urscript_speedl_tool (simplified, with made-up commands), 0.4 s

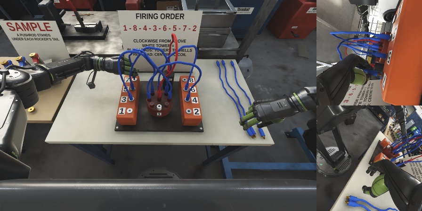R 353 455 202, 0 100 0, -100 0 -1, 40, tips 15 19 124, 24 75 126, 6 75 125, -10 40 66, -21 39 60. L -110 445 472, 78 53 34, -62 53 58, 0, tips 12 -47 122, 24 -52 124, 6 -55 125, -10 -43 55, -22 -42 50. Base. Head 0 57. Camera 1428, 0 84 54, 100 0 0

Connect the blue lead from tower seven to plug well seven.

right: speedl(in_tool([0.000, 0.000, 0.000, 0.00, 0.00, 0.00]), a=5)
right: rq_move(147)
right: set_thumb([0.000, 0.000, 0.000])
right: set_index([0.000, 0.000, 0.000])
right: set_middle([0.000, 0.000, 0.000])
right: set_ring([0.000, 0.000, 0.000])
right: set_little([0.000, 0.000, 0.000])
left: speedl(in_tool([0.010, 0.010, 0.007, 0.00, 0.00, 0.00]), a=5)
left: rq_move(255)
left: set_thumb([0.000, -0.004, -0.004])
left: set_index([0.000, 0.001, -0.002])
left: set_middle([0.000, 0.004, -0.002])
left: set_ring([0.000, 0.000, 0.000])
left: set_little([0.000, 0.000, 0.000])
set_base([0.000, 0.000, 0.000])
set_head([0.00, 0.00])
